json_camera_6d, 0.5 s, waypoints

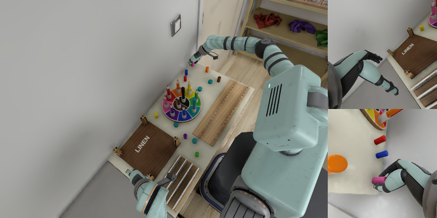R 194 -304 1183, -2 17 98, -91 40 -9, 10, tips 13 22 105, 13 55 105, 5 36 62. L -77 260 646, 12 47 87, 80 48 -37, 81, tips 13 10 103, 18 -89 104, 3 -90 105. Base. Camera 1684, -12 -47 -87
{"right": {"position": [0.194, -0.304, 1.183], "rotation": [0.412, 0.899, -0.148, -0.911, 0.402, -0.093], "gripper": 0.010, "thumb": [0.013, 0.022, 0.105], "index": [0.013, 0.055, 0.105], "middle": [0.005, 0.036, 0.062]}, "left": {"position": [-0.077, 0.260, 0.646], "rotation": [0.593, -0.740, 0.318, 0.796, 0.479, -0.370], "gripper": 0.081, "thumb": [0.013, 0.010, 0.103], "index": [0.018, -0.089, 0.104], "middle": [0.003, -0.090, 0.105]}, "base": [0.000, 0.000, 0.000]}

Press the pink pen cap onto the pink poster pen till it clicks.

{"right": {"position": [0.193, -0.308, 1.177], "rotation": [0.413, 0.899, -0.148, -0.911, 0.403, -0.093], "gripper": 0.000, "thumb": [0.013, 0.031, 0.103], "index": [0.014, 0.046, 0.104], "middle": [0.005, 0.036, 0.059]}, "left": {"position": [-0.077, 0.260, 0.646], "rotation": [0.593, -0.740, 0.318, 0.796, 0.478, -0.370], "gripper": 0.081, "thumb": [0.013, 0.010, 0.103], "index": [0.018, -0.089, 0.104], "middle": [0.003, -0.090, 0.105]}, "base": [0.000, 0.000, 0.000]}
